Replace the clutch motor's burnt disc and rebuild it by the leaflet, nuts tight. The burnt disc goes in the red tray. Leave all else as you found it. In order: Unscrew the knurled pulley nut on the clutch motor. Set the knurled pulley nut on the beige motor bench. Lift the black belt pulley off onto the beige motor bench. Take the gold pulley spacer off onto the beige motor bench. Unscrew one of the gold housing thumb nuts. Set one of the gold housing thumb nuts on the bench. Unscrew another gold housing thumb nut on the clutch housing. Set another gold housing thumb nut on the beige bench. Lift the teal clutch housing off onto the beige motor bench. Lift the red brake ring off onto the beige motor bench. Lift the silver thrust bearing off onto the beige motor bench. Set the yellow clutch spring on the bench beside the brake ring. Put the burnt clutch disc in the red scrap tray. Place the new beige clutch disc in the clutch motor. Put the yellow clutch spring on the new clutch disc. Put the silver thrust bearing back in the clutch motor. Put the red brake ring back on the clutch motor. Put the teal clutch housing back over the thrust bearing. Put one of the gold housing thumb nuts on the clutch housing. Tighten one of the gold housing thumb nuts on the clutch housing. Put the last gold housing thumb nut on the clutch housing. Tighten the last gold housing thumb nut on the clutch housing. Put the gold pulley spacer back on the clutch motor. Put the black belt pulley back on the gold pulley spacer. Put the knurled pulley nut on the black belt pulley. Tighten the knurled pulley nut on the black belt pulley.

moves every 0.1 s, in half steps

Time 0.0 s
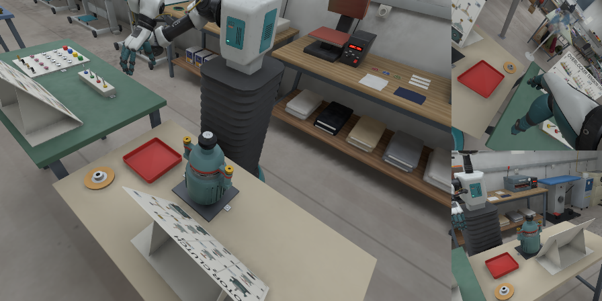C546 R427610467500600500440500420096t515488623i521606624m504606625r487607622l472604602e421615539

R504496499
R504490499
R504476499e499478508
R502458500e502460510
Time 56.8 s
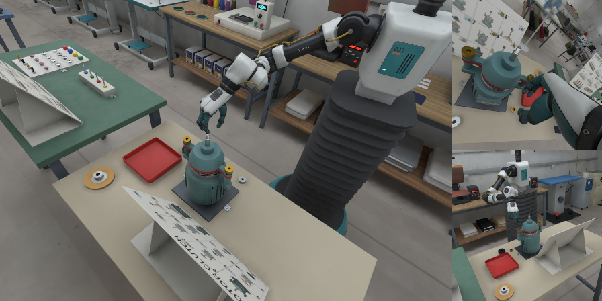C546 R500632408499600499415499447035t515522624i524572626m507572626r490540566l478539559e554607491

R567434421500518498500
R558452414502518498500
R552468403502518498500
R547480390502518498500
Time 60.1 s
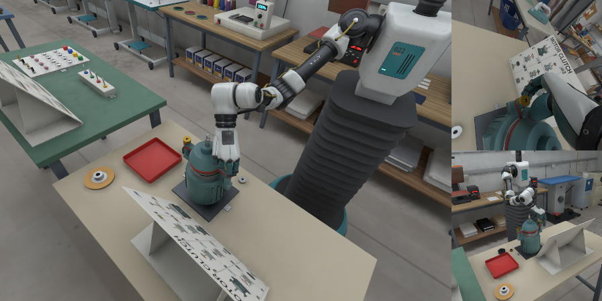C546 R514637365500600500518500402018t514530624i523564625m506562625r490543556l478542551e562614441

R506496501498472500500
hold
Rt503522492i499488496m500491496
hold
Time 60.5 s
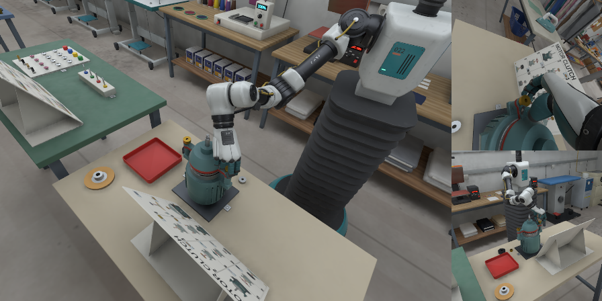C546 R514637365500600499524500403018t514530624i524564625m506562625r490543556l478542551e561612440

Rt501510497i499495498m500496498
Rt500499500i499501500m499500500
R504494501t500497500i499503500m500502500
R502496500t500496500i500504500m500504500
Rt501488500i500513500m501514500r500499502l500499501
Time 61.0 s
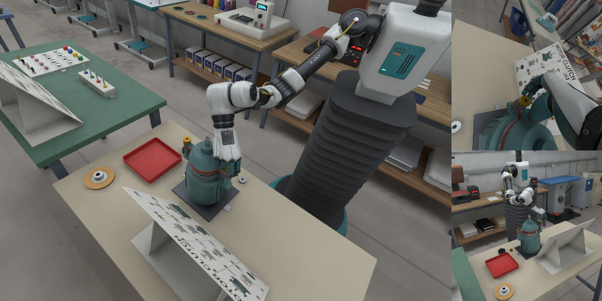C546 R514637365500600500524500403026t514526624i523568625m506566625r490543556l478542551e561612440

Rt501477500i500522500m501526499r500498506l500498505
R502496500500520500500t501481500i500518500m501520500r500499504l500498504
R502496500500548500500m500511500r500497504l500500504
R504496501500570500500r500498504l501499504
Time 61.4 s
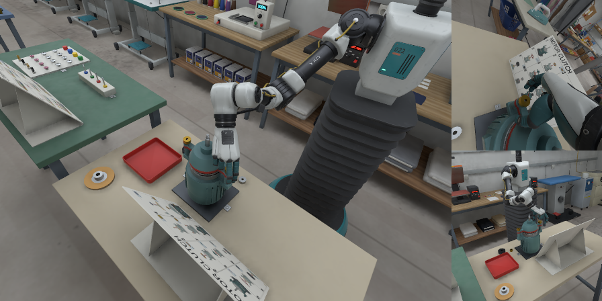C546 R514637365500600500512500401067t515506624i523588625m506588625r490541561l478540555e562614442

R504496501500576500500l501499504
R503496494500558500500
R500496484r500500502l500500502
R497496477
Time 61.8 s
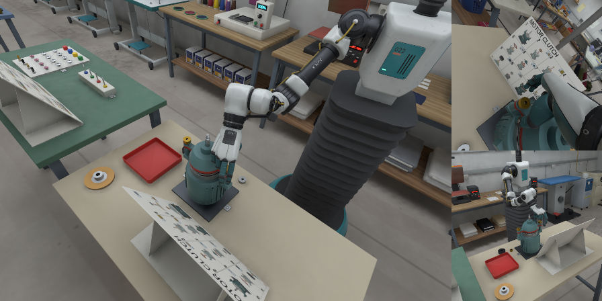C546 R514637363500600500474500403069t515505624i524588625m506589625r490539565l478539559e568619441

R495494477r500501501
R497494483r500501501
hold
hold
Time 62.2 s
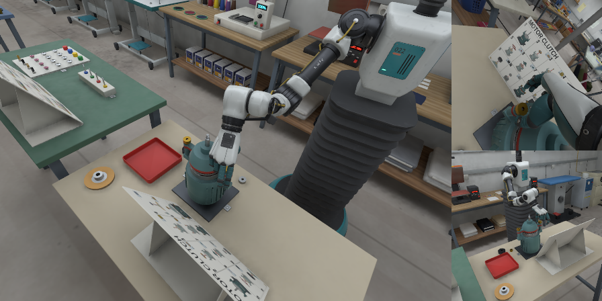C546 R513637360500600500474500403069t515505624i524588625m506589625r490540566l478539560e568618437

hold
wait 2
R502496500500502500500
R500496500
hold
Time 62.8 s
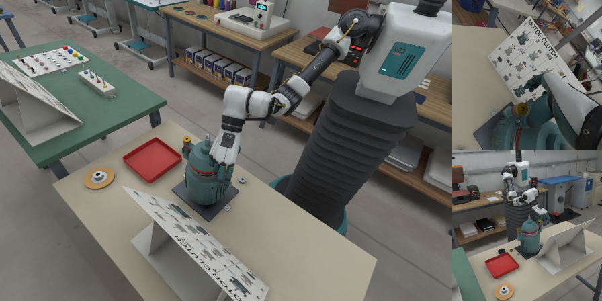C546 R513637360500600500473500404069t515505624i524588625m506589625r490540566l478539560e568618437

R502496502
hold
hold
R492496489
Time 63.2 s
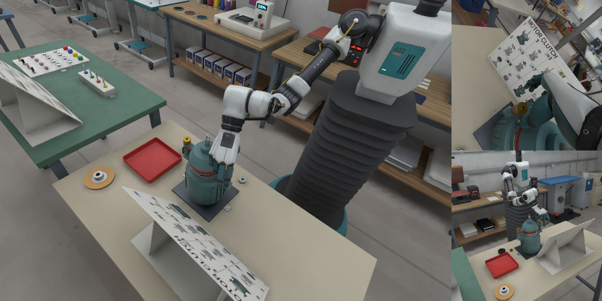C546 R513637360500600500473500404069t515505624i524588625m506589625r490540566l478539560e568618437

R479496477
R475496468
R481494467
R495494465t501506501
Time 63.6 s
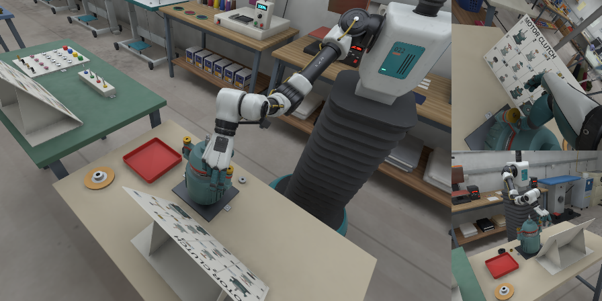C546 R508637356501600500473500404073t512500624i524588625m506589625r490540566l478539560e567613432

R509494465t503507501
R524494473t505508501
R533494485t508507501
R536498502t510504501
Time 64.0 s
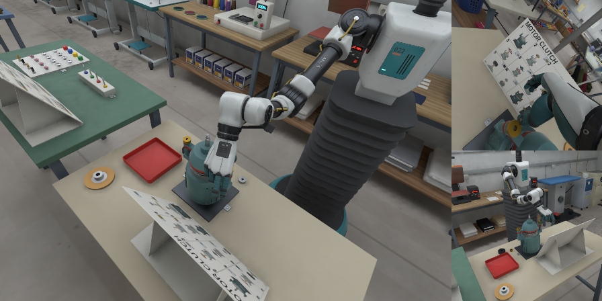C546 R510636351500600500474500403063t510510624i524588625m506589625r490540566l478539560e569612428

R534498515t510499501
R524500530t508495500
R511500536t504492500
R496500536t501490499
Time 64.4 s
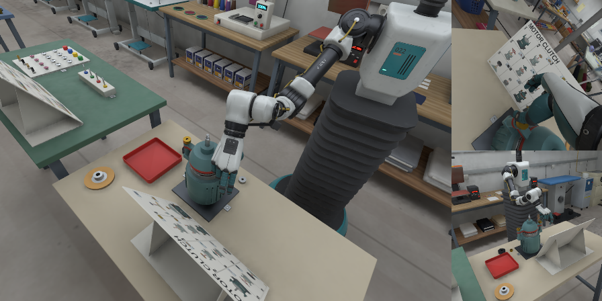C546 R515636355500600500473500404061t524512625i524588625m506589625r490540566l478539560e570616432

R485498530t496489499
R475498516t493490499
R471498504t491494500
R474496488t489499500
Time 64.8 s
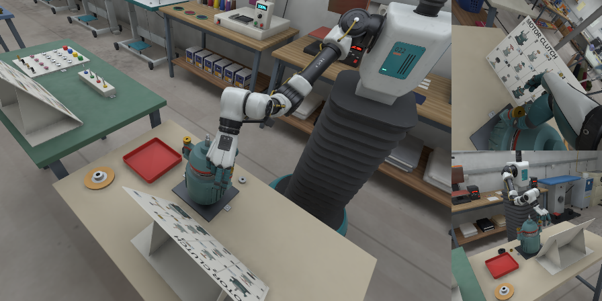C546 R510637358501600500473500404077t521497624i524588625m506589625r490540566l478539560e568615434

R479496477t488504500
R493494467t491507500
R509494465t496509500
R523494471t501508501
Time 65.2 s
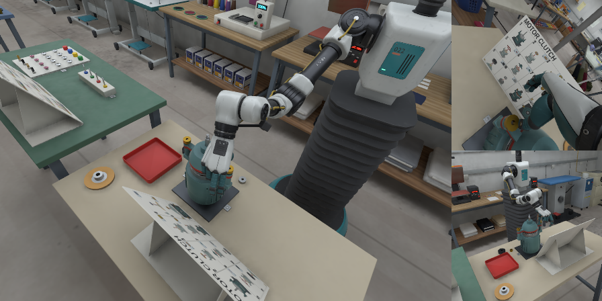C546 R508637352501600500474500404071t506503623i524588625m506589625r490540566l478539560e567612429

R530494487t505506501
R534496501t508505501
R534498515t510501501
R526500528t511496501
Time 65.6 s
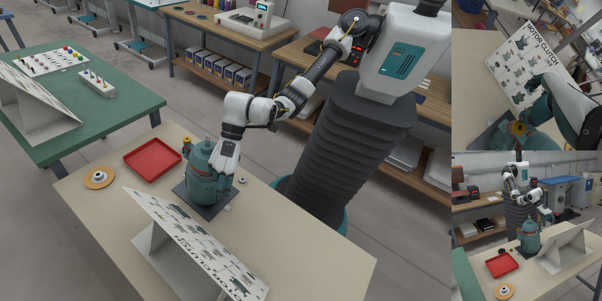C546 R513636351500600499474499403058t508516624i524588625m506589625r490540566l478539560e570614429

R517502537t511490501
R500502538t507485500
R485502534t501483500
R473500520t496485499
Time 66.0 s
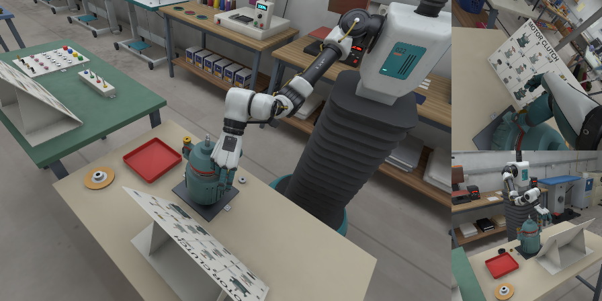C546 R513636357500600500473500404069t525505624i524588625m506589625r490540566l478539560e569617434

R469498505t493490499
R474496486t491496499
R482496475t490502500
R495494467t492505500
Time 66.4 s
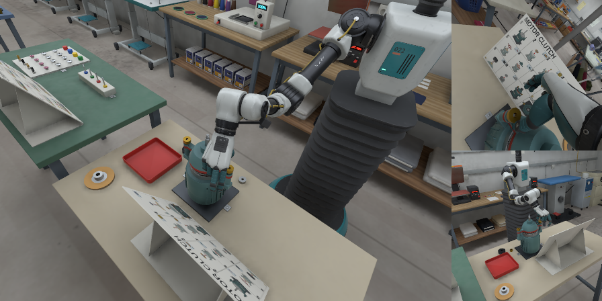C546 R508637356501600500473500404079t516495623i524588625m506589625r490540566l478539560e567613432

R509494467t495508501
R522494473t500509501
R531494483t505509501
R537496498t509508501
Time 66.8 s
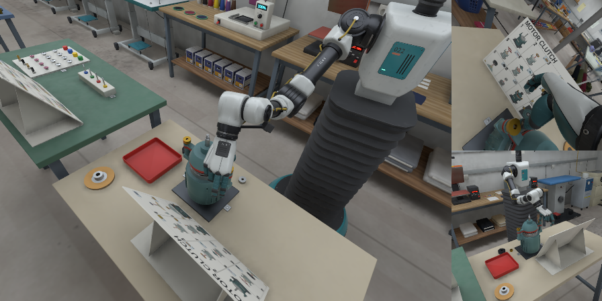C546 R510636352500600500474500403069t504504623i524588625m506589625r490540566l478539560e569612428

R537498512t513505501
R530500527t517499502
R518502537t516491502
R500502538t511486501
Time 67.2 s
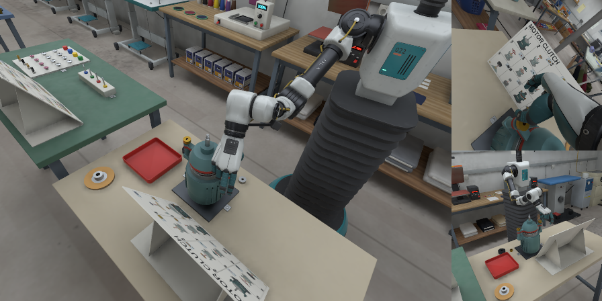C546 R515636353500600500474500403056t520517624i524588625m506589625r490540566l478539560e570616431

R487502534t503485500
R484500522t497487499
Rt495491499
Rt493496500
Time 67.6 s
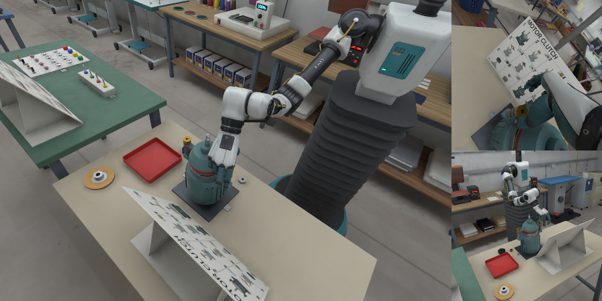C546 R512637358500600500473500404074t522500624i524588625m506589625r490540566l478539560e568617435

Rt493502500
Rt494505500
Rt495507500
R502494502t496507500
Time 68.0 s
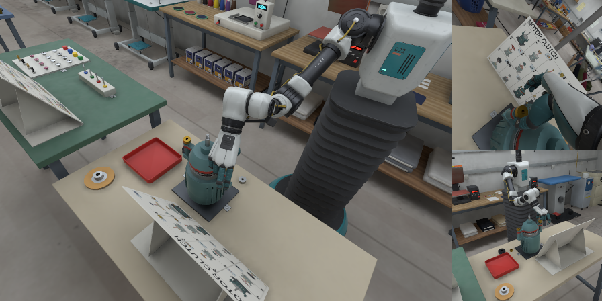C546 R513637358500600500473500404073t517501624i524588625m506589625r490540566l478539560e568617435

R504494513t496507501
R506494525t497504501i500494500m500494500
R511494534t499502500i500488500m500488500
R513494536500504500500t501499500i500488500m500488500
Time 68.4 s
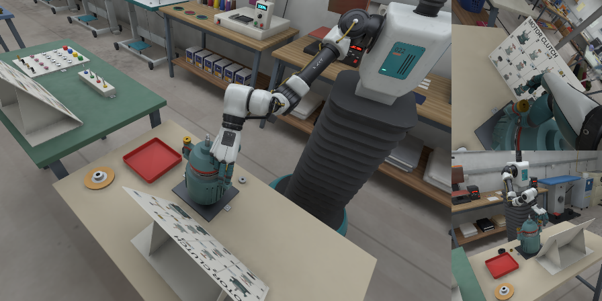C546 R513636362500600500473500404063t514505625i524583625m506583625r490540566l478539560e568618439

R510494524500534500500i500489500m500488500
R506496513500568500500t501507500i500499500m500499499r500500499l501500499
R506498501500594500500t501505500i500496500m500496500r500500499l501500500
R504498499500600500500t500512500r500499500
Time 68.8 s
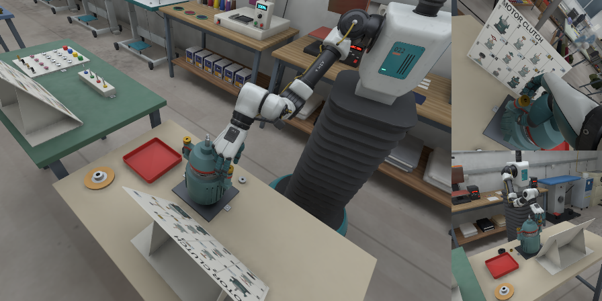C546 R514636365500600500436500423049t515509624i524573625m506574625r490540566l479539559e574623439

R504498499502600500500t500512500r500500501
R502496500502594500500t500503500
R504494501502566502500t501508499i500495499m500495499r500501498l500500499
R504496501t500504500i501500500m501500500r500500499l500500499
